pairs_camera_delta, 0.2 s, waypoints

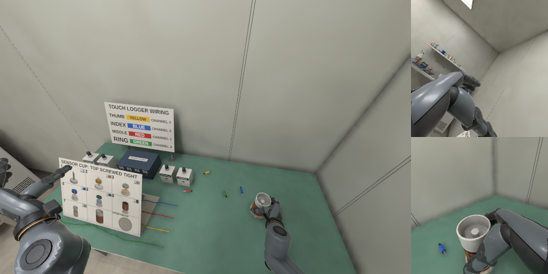R 272 327 718, -30 15 94, 90 -30 33, 81, tips 17 -5 124, 28 93 125, 6 92 124, -13 41 60. L -433 79 383, -25 -60 76, 90 15 42, 96, tips 17 13 122, 29 -106 123, 6 -107 125, -18 -107 121. Base. Camera 778, 0 -76 -65

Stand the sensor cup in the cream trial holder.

R: position x=+1 y=-1 z=-3 rotation rx=+0.4 ry=+0.4 rz=-0.4 grip=+9 thumb thumb_x=+0 thumb_y=-5 thumb_z=-2 index index_x=+0 index_y=+5 index_z=+0 middle middle_x=+0 middle_y=+5 middle_z=+0 ring ring_x=+0 ring_y=-1 ring_z=+4 | L: position x=+0 y=+0 z=+0 | base forward=+0 left=+0 turn_left=-0.1
